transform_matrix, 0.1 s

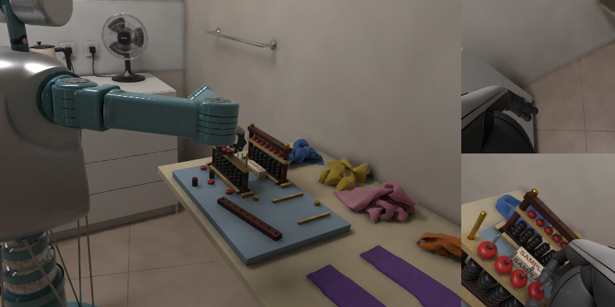R 521 -331 914, 0 0 -100, 91 -41 0, 12, tips 18 28 107, 18 65 108, 6 44 63. L 317 345 825, -14 -1 -99, -99 0 14, 96, tips 15 12 123, 21 -106 124, 4 -106 125. Base. Camera -330 -959 1385, 74 54 -40, 61 -79 4
right matrix: 0.406 0.914 0.003 0.521 0.914 -0.406 0.003 -0.331 0.004 0.001 -1.000 0.914; gripper: 0.012; thumb: 0.018 0.028 0.107; index: 0.018 0.065 0.108; middle: 0.006 0.044 0.063
left matrix: 0.001 -0.990 -0.139 0.317 -1.000 -0.001 -0.005 0.345 0.005 0.139 -0.990 0.825; gripper: 0.096; thumb: 0.015 0.012 0.123; index: 0.021 -0.106 0.124; middle: 0.004 -0.106 0.125
base: 0.000 0.000 0.000

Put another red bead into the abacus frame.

right matrix: 0.405 0.914 0.002 0.521 0.914 -0.405 0.003 -0.331 0.004 0.001 -1.000 0.925; gripper: 0.020; thumb: 0.017 0.020 0.106; index: 0.017 0.073 0.108; middle: 0.006 0.043 0.067
left matrix: 0.001 -0.990 -0.139 0.318 -1.000 -0.001 -0.005 0.345 0.005 0.139 -0.990 0.825
